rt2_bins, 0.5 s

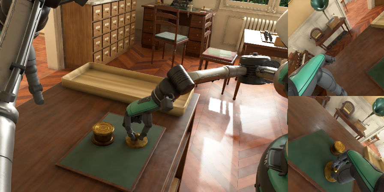R 464 -126 32, 0 0 -100, 96 27 0, 8, tips 15 32 124, 24 54 126, 6 56 125, -10 40 65, -21 39 59. L 575 157 265, 0 0 -100, -100 0 0, 96, tips 15 12 123, 21 -106 124, 4 -106 125, -13 -107 122, -28 -104 102. Camera 187 412 483, 39 -80 -46, -88 -48 8

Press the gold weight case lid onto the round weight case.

0 132 130 160 128 128 128 255 127 130 127 128 125 127 128 127 128 128 128 125 128 128 126 128 128 128 128 128 128 0 128 128 128 128 128 128 128 128 128 128 128 128 128 128 128
